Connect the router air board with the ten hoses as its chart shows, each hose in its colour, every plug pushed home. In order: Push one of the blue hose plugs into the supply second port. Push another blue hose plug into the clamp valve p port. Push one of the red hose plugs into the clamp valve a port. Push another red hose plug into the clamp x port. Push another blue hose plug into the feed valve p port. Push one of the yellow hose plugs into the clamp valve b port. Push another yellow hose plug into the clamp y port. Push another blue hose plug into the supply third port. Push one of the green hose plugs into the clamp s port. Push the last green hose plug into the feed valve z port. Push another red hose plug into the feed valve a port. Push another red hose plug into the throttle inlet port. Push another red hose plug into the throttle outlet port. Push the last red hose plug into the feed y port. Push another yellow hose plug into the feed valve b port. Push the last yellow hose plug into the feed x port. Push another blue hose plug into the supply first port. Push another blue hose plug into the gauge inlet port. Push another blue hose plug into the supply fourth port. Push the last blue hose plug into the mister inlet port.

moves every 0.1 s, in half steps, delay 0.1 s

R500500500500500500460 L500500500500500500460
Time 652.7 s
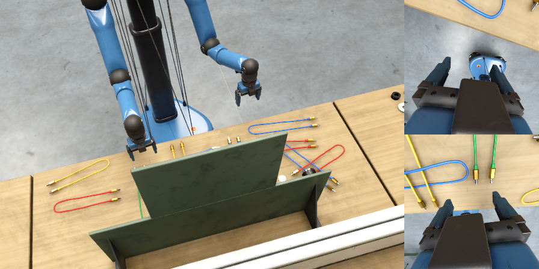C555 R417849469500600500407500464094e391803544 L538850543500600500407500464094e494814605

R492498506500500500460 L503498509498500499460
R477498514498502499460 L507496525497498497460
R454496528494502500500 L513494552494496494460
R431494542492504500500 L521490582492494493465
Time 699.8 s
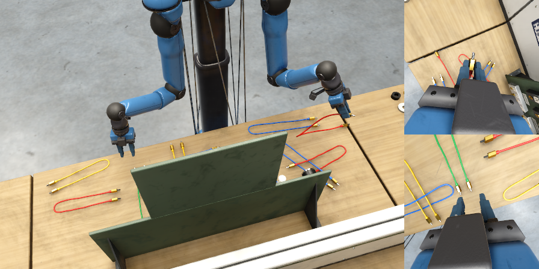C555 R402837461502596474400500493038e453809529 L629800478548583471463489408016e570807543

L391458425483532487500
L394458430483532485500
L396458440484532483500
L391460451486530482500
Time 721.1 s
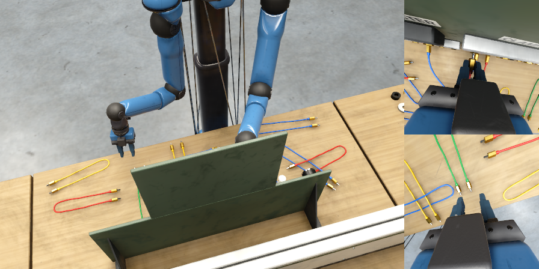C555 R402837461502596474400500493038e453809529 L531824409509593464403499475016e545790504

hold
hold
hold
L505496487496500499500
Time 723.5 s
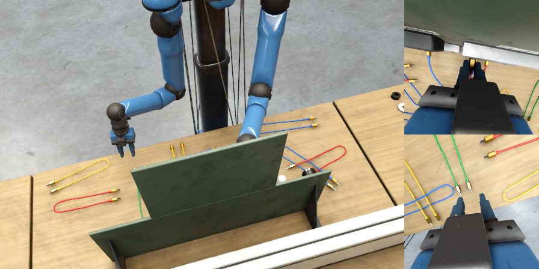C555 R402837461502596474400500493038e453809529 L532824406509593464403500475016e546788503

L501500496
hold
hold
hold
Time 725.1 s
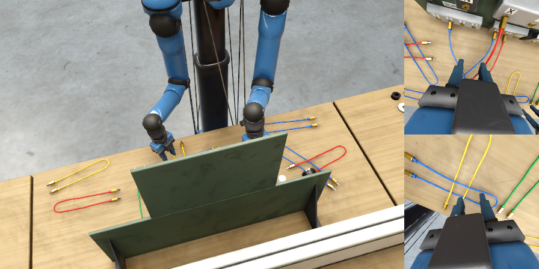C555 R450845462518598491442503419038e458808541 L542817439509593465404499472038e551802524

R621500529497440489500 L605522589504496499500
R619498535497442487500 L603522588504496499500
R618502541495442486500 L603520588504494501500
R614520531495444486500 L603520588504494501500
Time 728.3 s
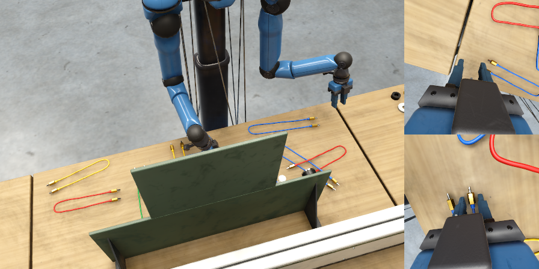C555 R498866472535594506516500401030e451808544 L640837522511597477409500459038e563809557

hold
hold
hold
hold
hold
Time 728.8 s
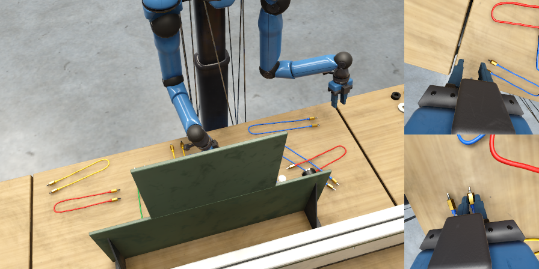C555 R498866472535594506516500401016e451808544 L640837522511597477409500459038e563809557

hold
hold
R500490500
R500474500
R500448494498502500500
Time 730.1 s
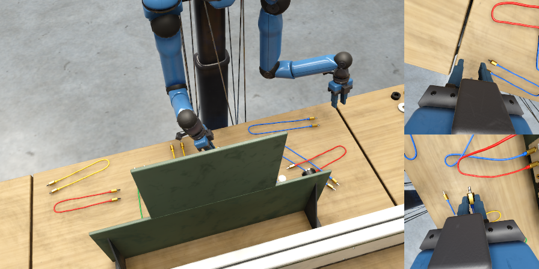C555 R495828455539592492503490401016e455809532 L640837522511597477409500459038e563809557

R478524418509512504500
R480518433509518506500
R482500450505528505500
R483478461503546503500
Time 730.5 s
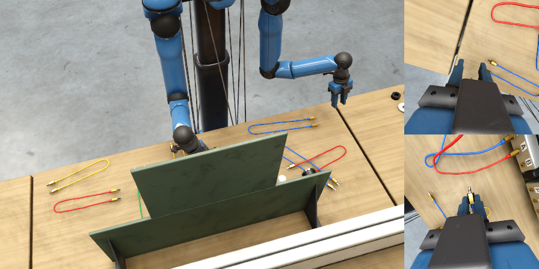C555 R490830438536593494491497400016e458807516 L640837522511597477409500459038e563809557

R483468463503560503500
R478490455504564501500
R475520446504562501500
R471546437502554500500
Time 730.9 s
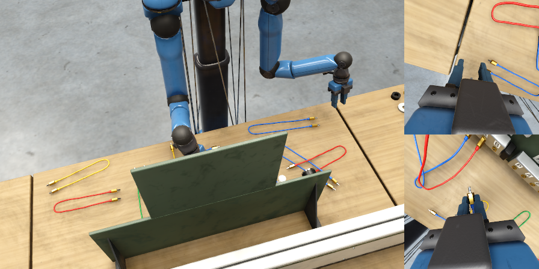C555 R485827429529594482449499414016e458806511 L640837522511597477409500459038e563809557

R467558436500548498500
R472554458498556500500
R480544482498564501500
R489538495498564500500
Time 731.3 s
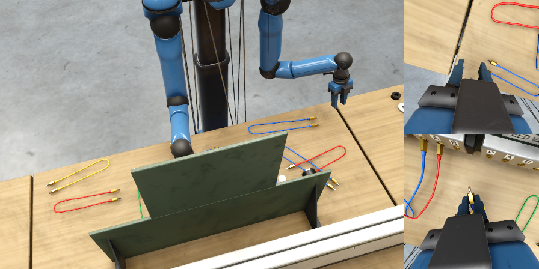C555 R479839417519594472418500443016e458806509 L640837522511597477409500459038e563809557

R496534491498556500500
R506534469498534500500
R514536446498516500500
R515534442500506500500
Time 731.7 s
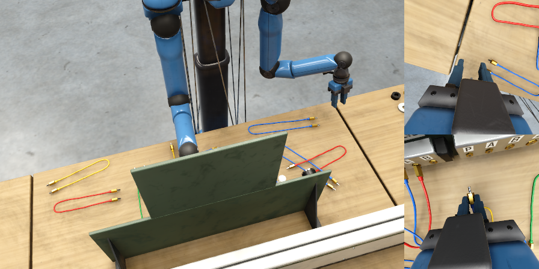C555 R479847413509594466404500473016e459806511 L640837522511597477409500459038e563809557

R513528450
R508518467
R504506485
R501500494
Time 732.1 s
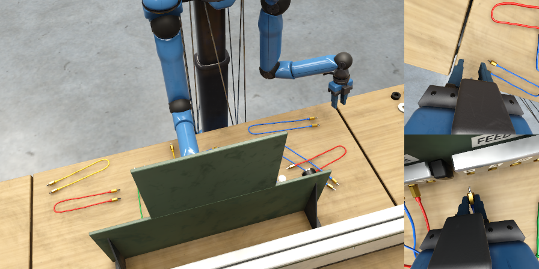C555 R482853403509594467403500475016e461804501 L640837522511597477409500459038e563809557

R500500498
hold
hold
R498500491
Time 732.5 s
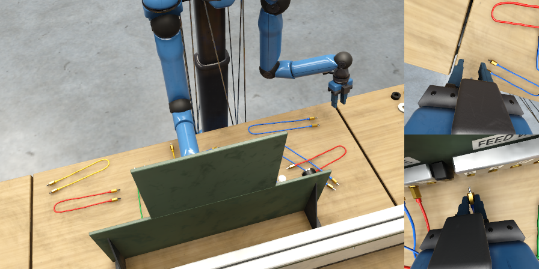C555 R482852402509594466403500475016e461803500 L640837522511597477409500459038e563809557

R494500484
R494498482
R498496483
R500498484
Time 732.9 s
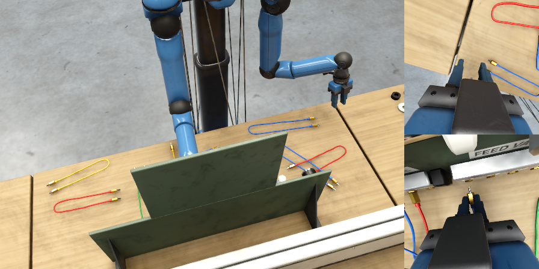C555 R481852399509594466403500475016e461802498 L640837522511597477409500459038e563809557

R502500484
R504498483
R506498483498500500500
R504498483
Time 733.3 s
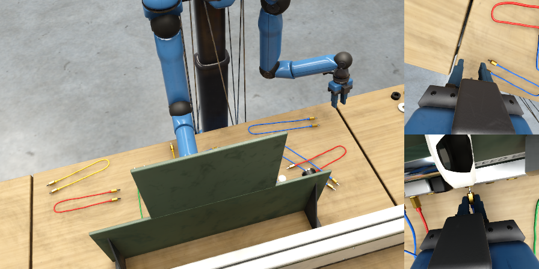C555 R481852396509594467403500475016e462801494 L640837522511597477409500459038e563809557

hold
R502498490
hold
hold
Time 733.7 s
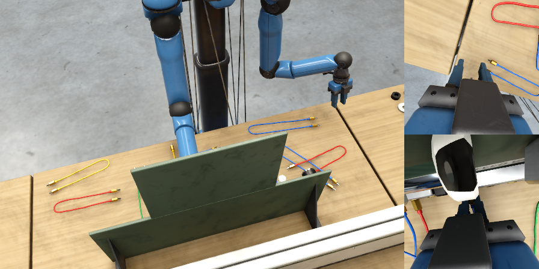C555 R481852395509594466403500475016e462800493 L640837522511597477409500459038e563809557

R503498486496500499500
R505496479
R506496475494500499500
R507496471
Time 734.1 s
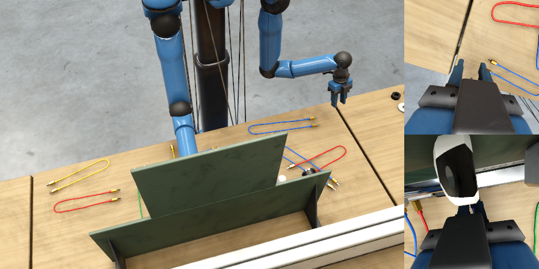C555 R482852394509594466403500475016e462799492 L640836523511597476409500459038e563809557

R508496469
R506494475
R506494475
hold
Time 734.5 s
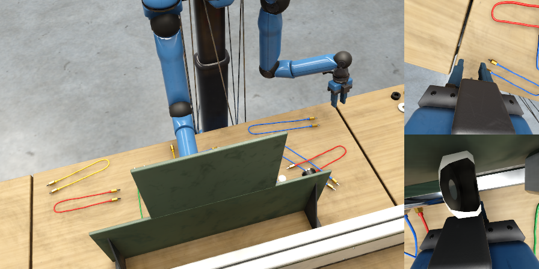C555 R482852393509594467403500475016e463799491 L640836523511597476409500459038e563809557

R504496484494500499500
R502498492496500499500
R502498492498500500500
hold
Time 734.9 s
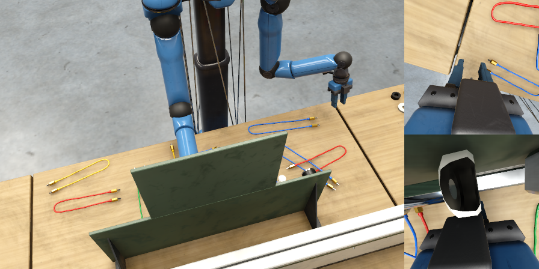C555 R482852393509594467403500475016e463799491 L640836522511597477409500459038e563809557

hold
hold
R500500498498500500500
R499500504500500500500
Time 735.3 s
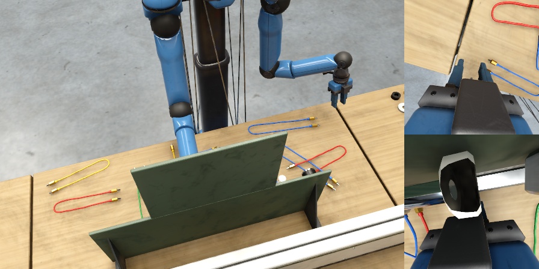C555 R482852393509594467403500475016e463799491 L640837522511597477409500459038e563809557

R500500506
hold
hold
R500500500500500500500
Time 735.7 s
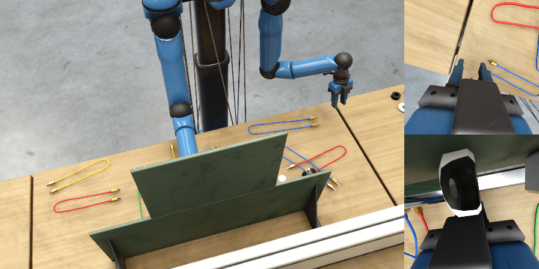C555 R482853393509594466403500475016e462800492 L640837522511597477409500459038e563809557

R501500496500500500511
R501500496
R501500496
hold
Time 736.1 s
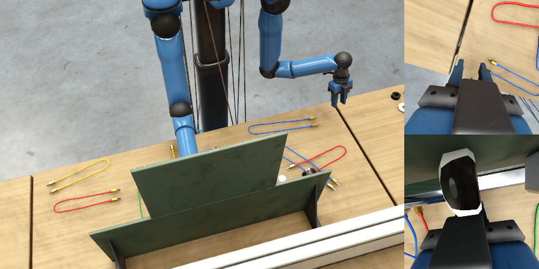C555 R482853393509594466403500475016e462799492 L640837522511597477409500459038e563809557

hold
hold
L498500500500502498500
R499490506 L492500492502510499500
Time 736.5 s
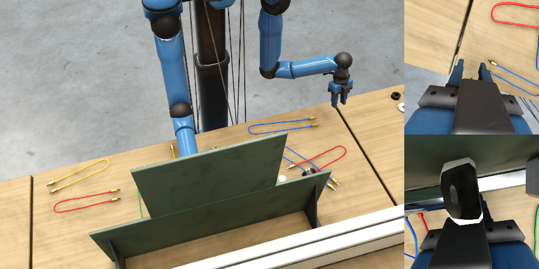C555 R482853393509594466403500475027e463799491 L640837522511597477409500459038e563809557

R497480514 L480500480505522497500
R494468525 L457500466507542496500
R488458540 L435502456512560495500
R480454563 L421502453514570495500
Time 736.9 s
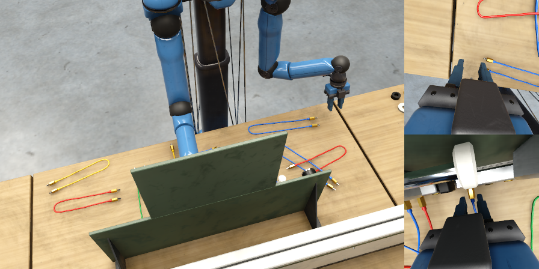C555 R481847397509594466403500475027e462801494 L633837516508597479402504482038e561809558

R471456581500500500511 L412502455511572497500
R449466588502502500500 L402500456509574498500
R426478586504504499500 L391500458509574498500
R405490581504506499500 L388502463507574498500
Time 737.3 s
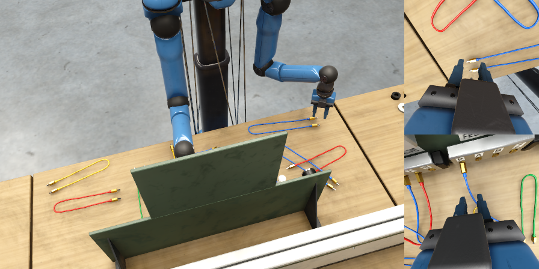C555 R472839414508594466403500476027e459806508 L613837506501599486408507537038e556809561

R390498575504508501500 L390502470504574499500
R386500574506508501500 L388502479502574500500
R384500574506508501500 L383502491500574502500
R384498574506508501500 L375502505499574504500
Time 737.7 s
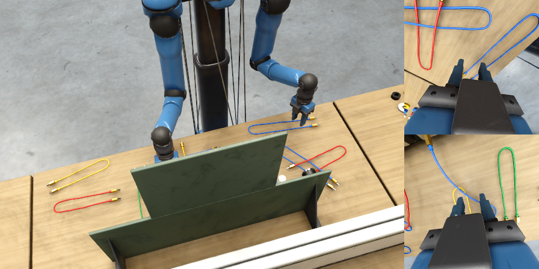C555 R449837431507595469402501481038e454808523 L588838500496599490442506581038e553808569

R386498576506508501500 L366502517499576506500
R388498574506508501500 L359500528501574511500
R388500573505508503500 L357500535503572511500
R389500569505508503500 L363502527501574511500
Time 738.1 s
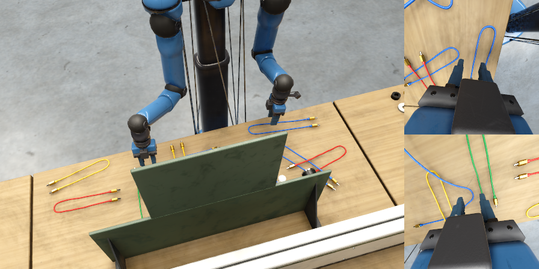C555 R424837447505596472401501487038e455809530 L559838505488599496495504600038e555806581

R397500564506508501500 L371502512501574513500
R419500549 L377500497498574514500
R446500532503504503500 L381502488496574515500
R473502516 L384502485496574517500
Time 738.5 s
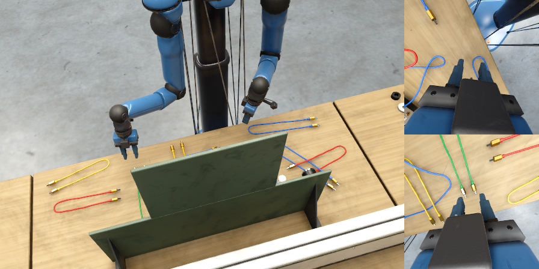C555 R405837459503596474400501491038e454809530 L531839507481598504549506587038e565806578

R490502506 L387500483496574517500
L389498484494570517500
R500498502500500500500 L396498486491564518500
L421498488492550515500
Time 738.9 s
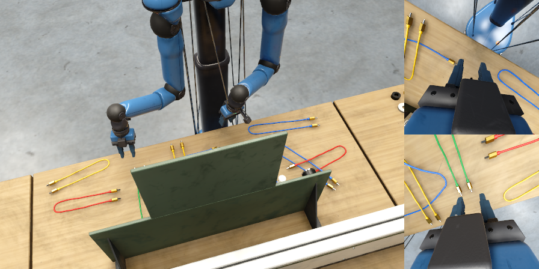C555 R402837461502597474400500492038e453809529 L507839504474596512586517548038e562809562

R500500500 L449498491495532511500
L474498495498516508500
L492500498
hold
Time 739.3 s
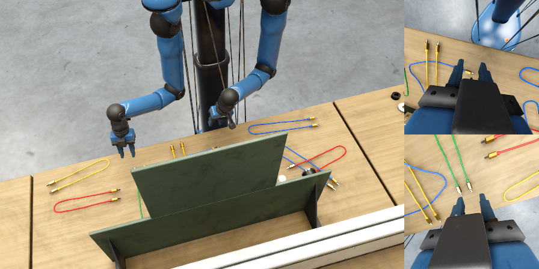C555 R402837461502597474400500492038e453809529 L497839502471595515593524528038e558809555

hold
hold
B500495500
B501485500
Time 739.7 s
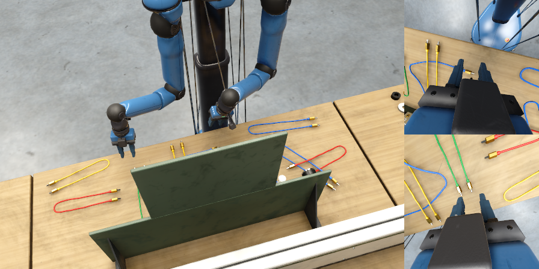C555 R402837461502597474400500492038e453809529 L497839502471594515593524528038e558809555

B502474500
B502465500
B502458500
B502454500
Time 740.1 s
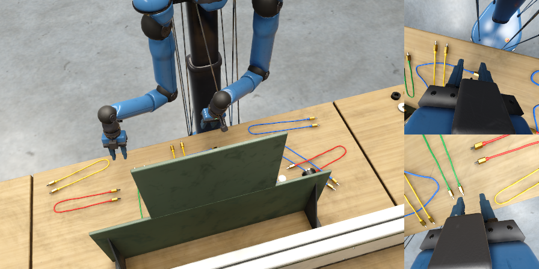C555 R391836457502597474400500492038e444809526 L486839499470594515593525528038e548809552

B503453500
B503454500
B502459500
L504498501 B501466500
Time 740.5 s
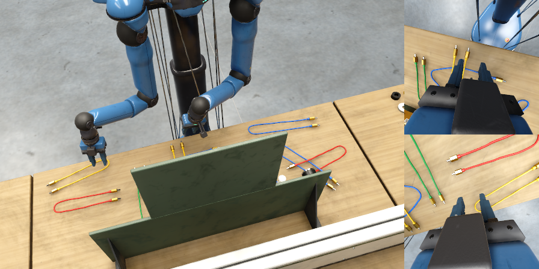C555 R370837450502597474400500492038e424809520 L465839492471594515593524528038e528809546

B502474500
B501484500
hold
hold
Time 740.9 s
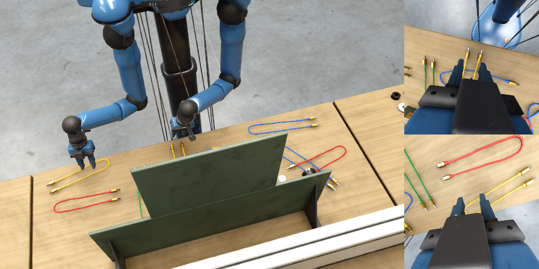C555 R360837447503597475400501492038e412809516 L455839489471595515593524528038e517809542

hold
hold
hold
hold
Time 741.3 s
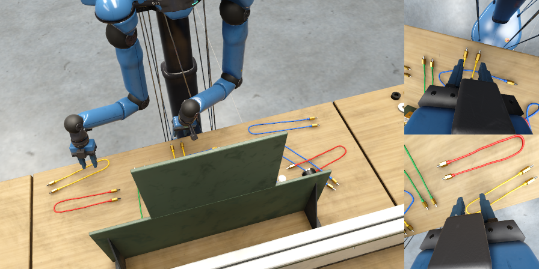C555 R363836448502597474400500492038e413809516 L457839490471594515593524528038e517809543

hold
hold
hold
L504512501503502497492
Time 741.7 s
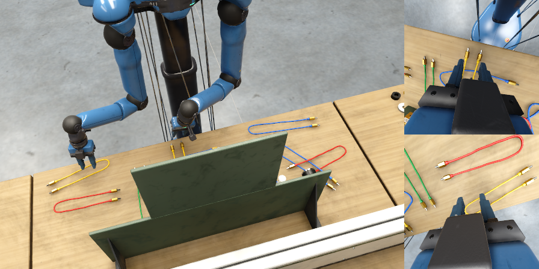C555 R361837448502597474400500492038e412809516 L456839489471594515593524528038e517809542

L504526501506504493500
L502538500509506490500
L500548500512508486500
L502554500514508485500
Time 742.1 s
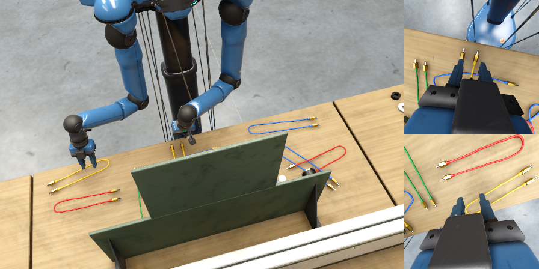C555 R362837448502597474400500492038e412809516 L457846490477595521595517526031e516809541

L504556501514508485500
L506554501512508486500
L506550501511506488500
L504546499508504492500
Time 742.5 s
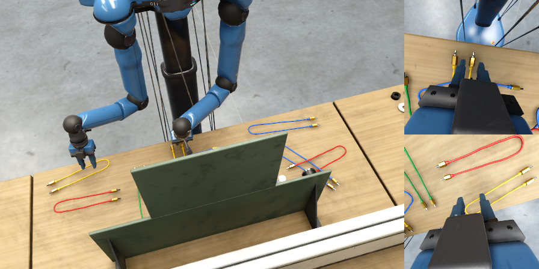C555 R362837448502597474400500492038e412809516 L458858490489594533598504521030e512808535

L500540498
L500526500500500498500
L500514502
hold
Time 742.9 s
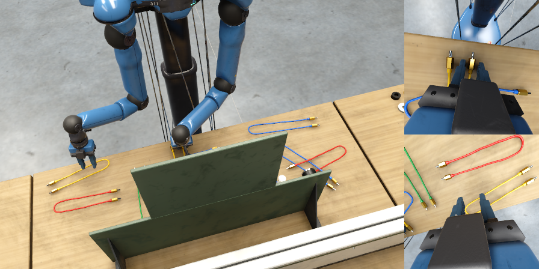C555 R362837448502597474400500492038e412809516 L458865490493593536598500520030e510807533

hold
L500502500500500500470
hold
hold
hold
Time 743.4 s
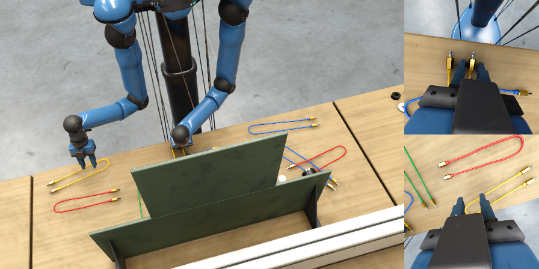C555 R362837448502597474400500492038e412809516 L458866490493593536598500520029e510807533

hold
hold
hold
hold
L502490500
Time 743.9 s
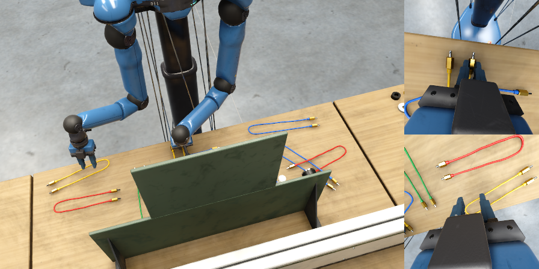C555 R362837448502597474400500492038e412809516 L458866490493593535598500520016e510807533

L504474501
L504448501495496505500
L502426499489490510500
L503406497483482518500
